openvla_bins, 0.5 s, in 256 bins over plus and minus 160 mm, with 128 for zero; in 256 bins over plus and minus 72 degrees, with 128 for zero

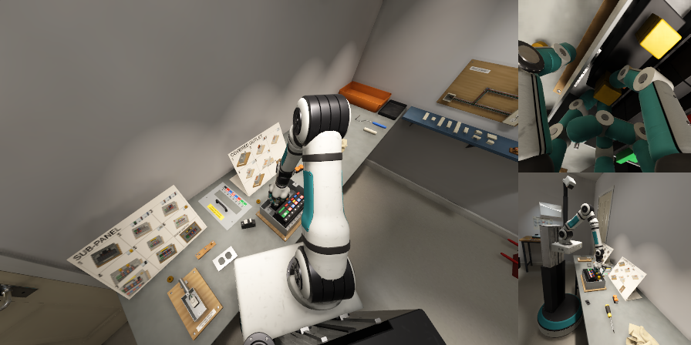R 95 156 952, -8 67 74, 44 69 -58, 47, tips 0 -59 147, 22 -7 148, -12 -17 93, -9 12 150, -15 -5 150. Base. Camera 921, 0 -64 -77

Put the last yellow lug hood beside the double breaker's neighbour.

128 129 128 127 128 128 81 128 128 128 137 125 129 128 128 128 123 133 129 121 127 129 128 128 128
